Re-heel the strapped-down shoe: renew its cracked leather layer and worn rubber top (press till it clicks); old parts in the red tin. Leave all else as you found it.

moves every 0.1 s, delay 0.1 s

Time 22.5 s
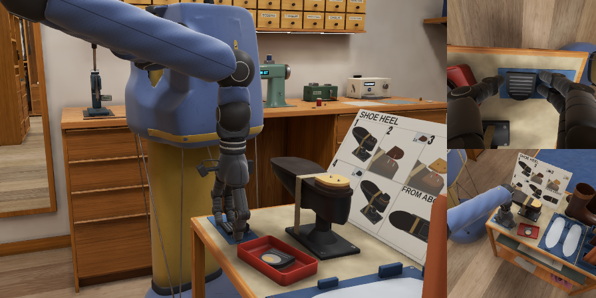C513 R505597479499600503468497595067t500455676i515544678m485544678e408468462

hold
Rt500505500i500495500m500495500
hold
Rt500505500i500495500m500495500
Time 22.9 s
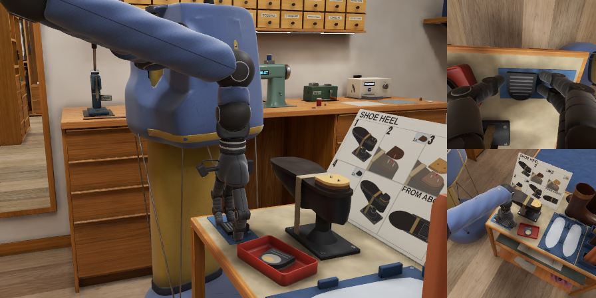C513 R505597479499600503468497595066t500455676i515544678m485543678e408468462

Rt500505500i500495500m500495500
Rt500505500i500495500m500495500
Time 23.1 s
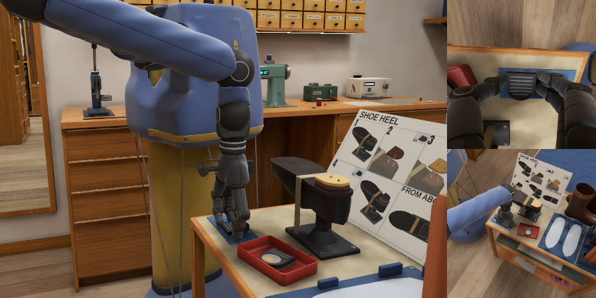C513 R505597479499600503468497595058t500459677i515540678m485540678e408468462

Rt500500501i500495500m500495500
Rt500504499i500498499m500497499
Rt500511497i500493498m500493498
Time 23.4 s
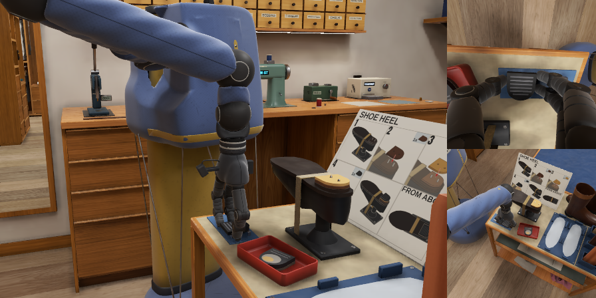C513 R505597479499600503468497595055t500460677i515538678m485538678e408468462

Rt500519495i500489497m500489497
Rt500518495i500487497m500487497
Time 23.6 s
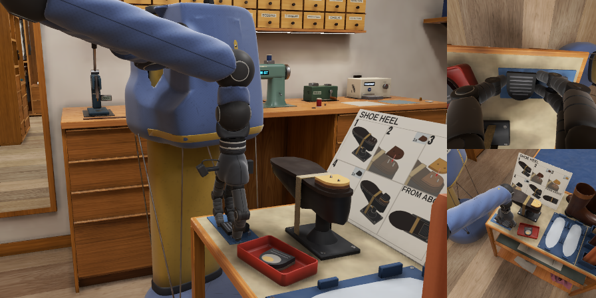C513 R505597479499600503468497595054t500461677i515537678m485537678e408468462

R501492501499502500500t500518495i500486497m500486497
R503479501499505500500m500485497
